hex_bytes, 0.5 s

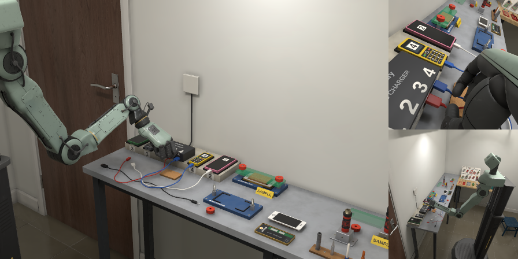R -113 870 1804, 16 97 19, 76 0 -64, 6, tips 22 39 128, 24 74 130, 8 53 90, -13 48 80. Base. Camera 1728, 0 38 92, 100 0 0

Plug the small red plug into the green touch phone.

7C06746FE7BCBD67BEED38077ED800802812800800800800800800800800800800
